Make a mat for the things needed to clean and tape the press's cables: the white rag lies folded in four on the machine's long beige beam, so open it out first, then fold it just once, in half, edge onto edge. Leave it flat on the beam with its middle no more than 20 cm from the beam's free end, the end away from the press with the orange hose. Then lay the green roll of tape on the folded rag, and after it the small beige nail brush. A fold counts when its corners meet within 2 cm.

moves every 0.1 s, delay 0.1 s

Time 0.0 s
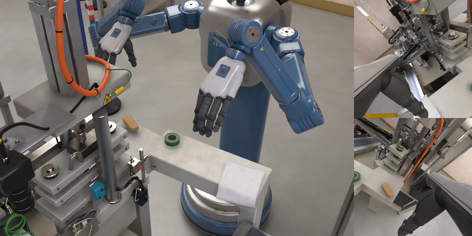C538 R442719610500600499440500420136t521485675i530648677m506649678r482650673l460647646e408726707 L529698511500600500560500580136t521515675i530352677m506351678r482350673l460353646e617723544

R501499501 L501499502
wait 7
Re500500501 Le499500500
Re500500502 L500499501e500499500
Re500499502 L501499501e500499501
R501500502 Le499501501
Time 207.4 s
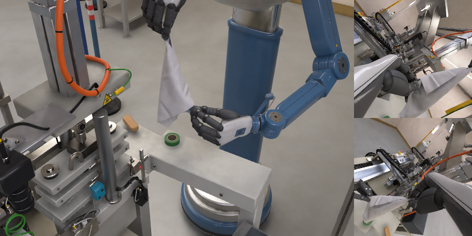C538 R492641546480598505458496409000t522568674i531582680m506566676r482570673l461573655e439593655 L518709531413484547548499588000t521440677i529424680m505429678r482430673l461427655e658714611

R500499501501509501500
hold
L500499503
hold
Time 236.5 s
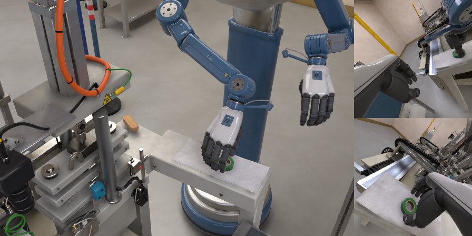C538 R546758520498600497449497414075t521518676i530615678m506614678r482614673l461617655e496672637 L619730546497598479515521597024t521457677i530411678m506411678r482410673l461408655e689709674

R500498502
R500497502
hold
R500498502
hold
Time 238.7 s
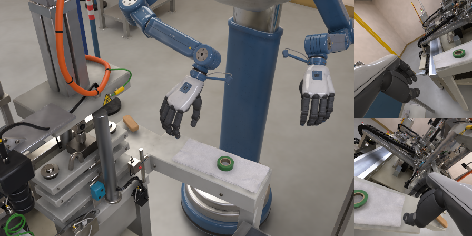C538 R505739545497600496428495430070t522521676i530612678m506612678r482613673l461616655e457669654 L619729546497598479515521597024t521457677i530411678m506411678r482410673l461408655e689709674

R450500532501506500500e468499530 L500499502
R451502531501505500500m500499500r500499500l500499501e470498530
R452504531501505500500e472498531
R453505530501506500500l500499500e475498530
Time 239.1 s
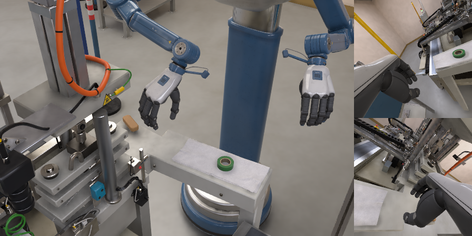C538 R484740557497600496423496436068t522522676i530611678m506611678r482613673l461616655e442668668 L619730546497598479515521597024t521457677i530411678m506411678r482410673l461408655e689709674

R455505528501506500500
R458505526501505500500i500499500r500499500
R461506525501505500500t500501500e483498525
R464506523501505500500l500499500e485497523
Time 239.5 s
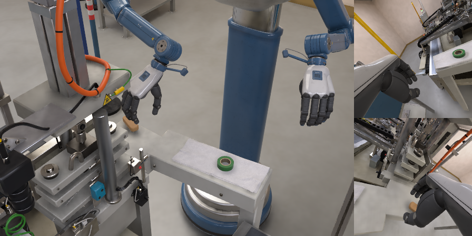C538 R466743568497600497418496442068t522522676i530611678m506611678r482612673l461615655e432668682 L619730546497598479515521597024t521457677i530411678m506411678r482410673l461408655e690709674

R467506521500504500500e488498521
R472506518500504500500e491499518
R483504512
hold
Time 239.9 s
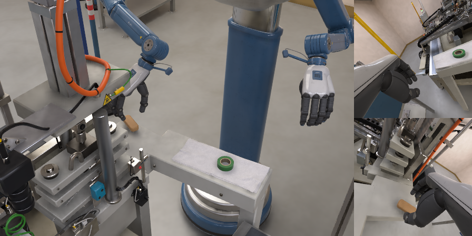C538 R453746576497600498415497447067t522522676i530611678m506611678r482611673l461614655e426667692 L619729546497598479515521597024t521457677i530411678m506411678r482410673l461408655e690709674

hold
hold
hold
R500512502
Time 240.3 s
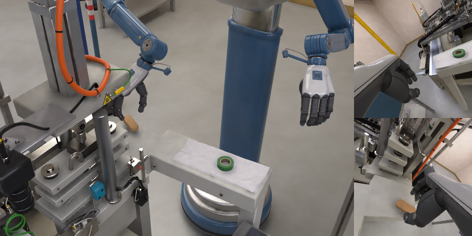C538 R453746576497600498415497448067t522522676i530611678m506611678r482611673l461614655e426667693 L619730546497598479515521597024t521457677i530411678m506411678r482410673l461408655e690709674

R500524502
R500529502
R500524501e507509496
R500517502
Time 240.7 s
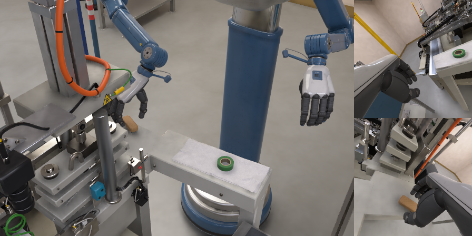C538 R453755576497600499415497448067t522522676i530611678m506611678r482611673l461614655e428671692 L619730546497598479515521597024t521457677i530411678m506411678r482410673l461408655e690709674

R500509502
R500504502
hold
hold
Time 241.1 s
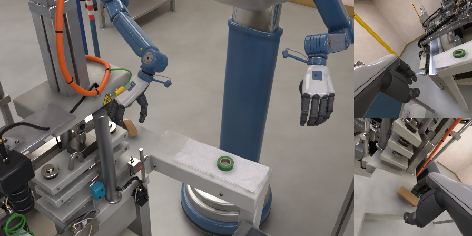C538 R453759576497600498415497448067t522522676i530611678m506611678r482611673l461614655e429672692 L619730546497598479515521597024t521457677i530411678m506411678r482410673l461408655e690709673

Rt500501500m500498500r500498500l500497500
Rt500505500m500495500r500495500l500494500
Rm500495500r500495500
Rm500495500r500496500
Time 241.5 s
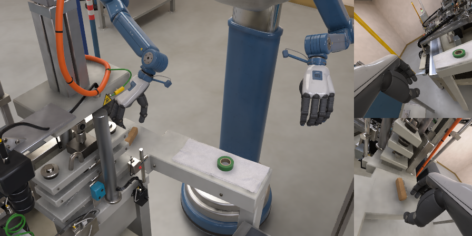C538 R453759576497600498415497448063t522525677i530611678m506608678r482608673l461609655e429673692 L619730546497598479515521597024t521457677i530411678m506411678r482410673l461408655e690709673

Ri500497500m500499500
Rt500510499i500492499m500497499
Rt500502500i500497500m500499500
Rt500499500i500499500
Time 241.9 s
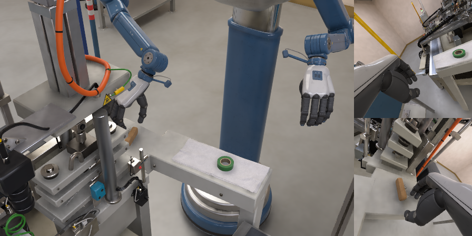C538 R453759576497600498415497448052t522532676i530605678m506604678r482606673l461608655e429673692 L619730546497598479515521597024t521457677i530411678m506411678r482410673l461408655e690709673

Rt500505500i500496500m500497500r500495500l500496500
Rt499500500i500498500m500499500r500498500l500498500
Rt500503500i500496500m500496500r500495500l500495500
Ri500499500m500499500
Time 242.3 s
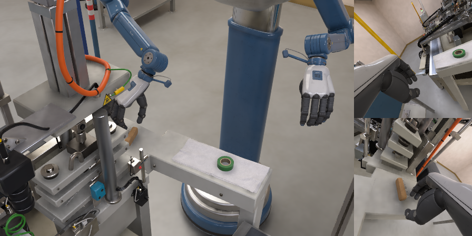C538 R453759576497600498415497448048t521533676i530603678m506602678r482603673l461605655e429673692 L619730546497598479515521597024t521457677i530411678m506411678r482410673l461408655e690709673

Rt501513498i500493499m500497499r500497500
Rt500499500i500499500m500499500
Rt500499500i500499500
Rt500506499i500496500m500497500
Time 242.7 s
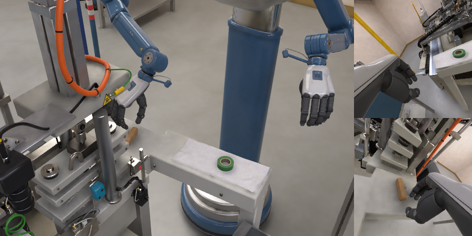C538 R453759576497600498415497448041t522537676i530599678m506599678r482599673l461602655e429673692 L619730546497598479515521597024t521457677i530411678m506411678r482410673l461408655e690709673

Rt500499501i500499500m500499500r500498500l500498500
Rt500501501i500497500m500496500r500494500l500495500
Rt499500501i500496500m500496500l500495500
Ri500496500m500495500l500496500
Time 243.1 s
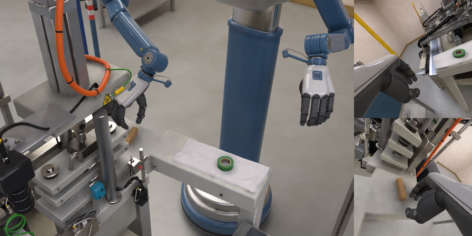C538 R453759576497600498415497448038t522537677i530597678m506597678r482596673l461599655e429673692 L619730546497598479515521597024t521457677i530411678m506411678r482410673l461408655e690709673

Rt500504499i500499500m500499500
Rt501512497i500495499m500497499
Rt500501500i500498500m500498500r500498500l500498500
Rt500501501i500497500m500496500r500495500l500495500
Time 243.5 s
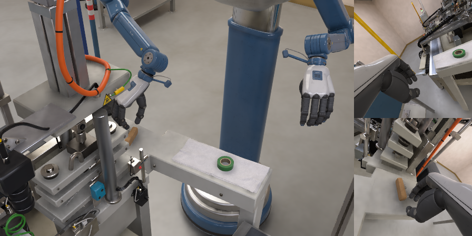C538 R453759576497600498415497448025t522546675i530592677m506593677r482593673l461596655e429673692 L619730546497598479515521597024t521457677i530411678m506411678r482410673l461408655e690709673

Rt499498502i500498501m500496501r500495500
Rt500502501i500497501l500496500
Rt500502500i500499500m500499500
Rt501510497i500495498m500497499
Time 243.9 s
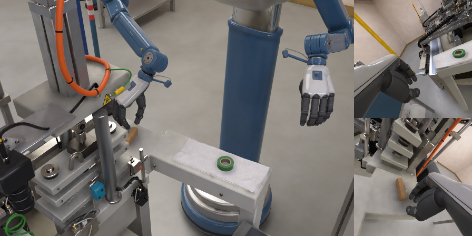C538 R453759576497600498415497448023t521545677i530589678m506588678r482588673l461591655e429673692 L619730546497598479515521597024t521457677i530411678m506411678r482410673l461408655e690709673

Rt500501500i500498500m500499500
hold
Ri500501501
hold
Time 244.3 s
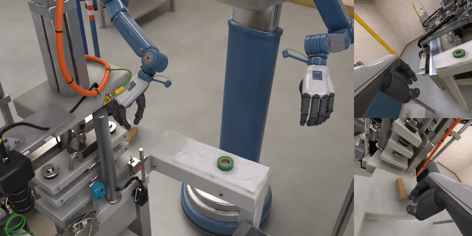C538 R453759576497600498415497448019t521547677i530587678m506587678r482588673l461591655e429673692 L619730546497598479515521597024t521457677i530411678m506411678r482410673l461408655e690709673

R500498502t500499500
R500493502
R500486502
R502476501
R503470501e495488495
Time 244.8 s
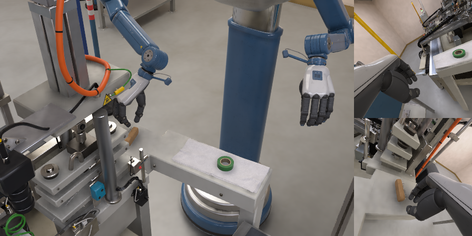C538 R453756576497600498415496448020t521546677i530587678m506587678r482588673l461591655e429672692 L619730546497598479515521597024t521457677i530411678m506411678r482410673l461408655e690709673

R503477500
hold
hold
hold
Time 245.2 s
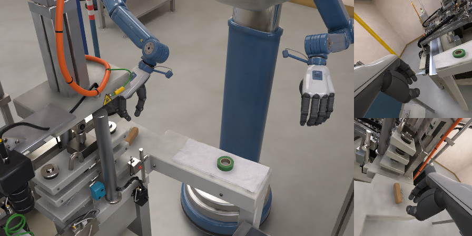C538 R454749576497600498415496448020t521546677i530587678m506587678r482588673l461591655e427669692 L619730546497598479515521597024t521457677i530411678m506411678r482410673l461408655e690709673

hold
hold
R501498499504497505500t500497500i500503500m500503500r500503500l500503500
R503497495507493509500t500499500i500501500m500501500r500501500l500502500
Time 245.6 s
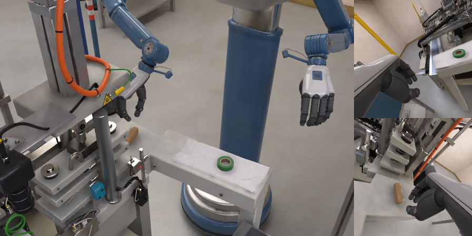C538 R454749576497600499415496447020t521546677i530587678m506587678r482588673l461591655e427668692 L619730546497598479515521597024t521457677i530411678m506411678r482410673l461408655e690709673

R504496491509491511500t500496500i500504500m500504500r500504500l500505500
R503497491510491511500t500499500i500501500m500501500r500501500l500501500
R504496490509492511500t500496500i500504500m500504500r500504500l500504500e511489471
R504498490509492510500t500499500i500501500m500501500r500501500l501500500
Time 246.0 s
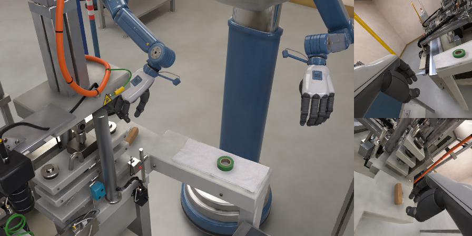C538 R454748572481598510423492436027t521543677i530590678m506591678r482591673l461595655e431666682 L619730546497598479515521597024t521457677i530411678m506411678r482410673l461408655e689709673

R503498490509491510500t500496500i500504500m500504500r500504500l500504500
R503499491509491510500t500499500i500501500m500501500r500501500l500501500
R503499491508491511500t500496500i500504500m500504500r500504500l500504500
R504501490508492511500t500499500i500501500m500501500r500500499l500501500
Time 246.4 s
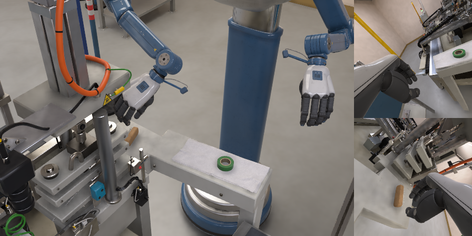C538 R455747568465591520433490426033t521540677i530593678m506594678r482595673l461597655e436662671 L619730546497598479515521597024t521457677i530411678m506411678r482410673l461408655e690709673

R504502489509492511500t500496500i500504500m500504500r500504500l500504500
R504502490509491510500t500499500i500501500m500501500r500501500l500501500
R504503491509491510500t500496500i500504500m500504500r500504500l500504500e518494478
R504504492508491510500t500499500i500501500m500501500r500501500l500501500e519495479
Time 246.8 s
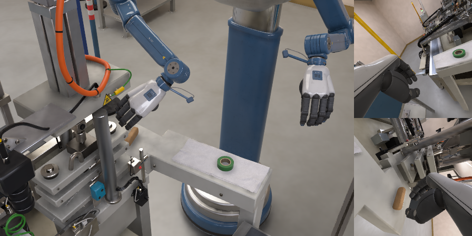C538 R456748563448581526445492417039t521537677i530597678m506597678r482597673l461600655e443661662 L619730545497598479515521597024t521457677i530411678m506411678r482410673l461408655e689709674

R504504492508491510500t501496500i500504500m500504500r500504500l500504500e520497480
R503504493508491510500t501493500i500506500m500506500r500506500l500506500
R502504494508491511500t500490500i500509500m500509500r500509500l500509500
R503504495508492510500t500489500i500510500m500510500r500510500l500510500
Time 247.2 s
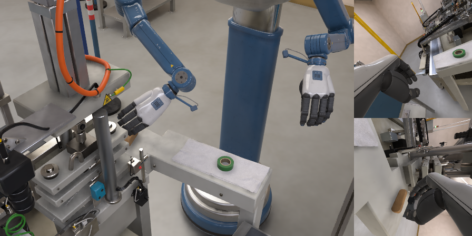C538 R456750559433568529457496410050t522531677i530602678m506603678r482603673l461606655e451659654 L619730546497598479515521597024t521457677i530411678m506411678r482410673l461408655e689709674

R502503498505495506500t500489500i500511500m500511500r500511500l500509500
Rt500489500i500511500m500511500r500511500l500511500
Rt500489500i500511500m500511500r500511500l501507501
Rt500489500i500511500m500511500r500511500l501508500
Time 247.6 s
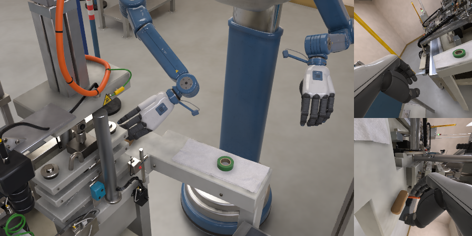C538 R457751558426561529462498407078t521517677i530616678m506616678r482617673l461620655e455659650 L619730545497598479515521597024t521457677i530411678m506411678r482410673l461408655e689709674

Rt500489500i500511500m500511500r500511500l501507499
Rt500488500i500511500m500511500r500511500l500508498
Rt500489500i500510500m500510500r500510500l499510497
Rl499508497
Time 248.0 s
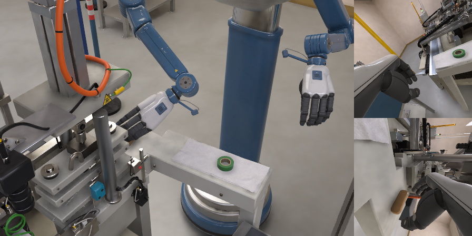C538 R456751558426561529462498407106t521503677i530631678m506631678r482631673l462630654e455659651 L619730546497598479515521597024t521457677i530411678m506411678r482410673l461408655e689709674

hold
R500503502500498500500
R500510503500495500500
R500516503500495500500
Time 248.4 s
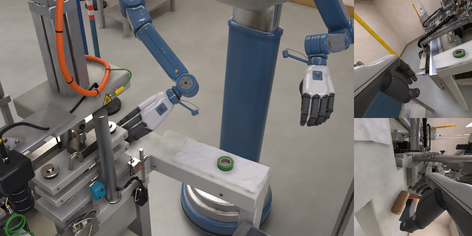C538 R457752558426561527464498407116t521498677i530635678m506635678r482636673l461636651e455659651 L619730545497598479515521597024t521457677i530411678m506411678r482410673l461408655e689709674

R500519503
R500517502e509508498
R500513502
R500508501
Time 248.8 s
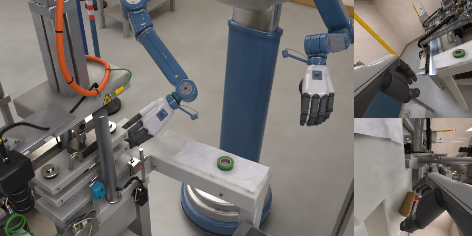C538 R457760558425561525467498406116t521498677i530635678m506635678r482636673l461636651e456663651 L619730546497598479515521597024t521457677i530411678m506411678r482410673l461408655e689709674

R500505502
hold
hold
hold
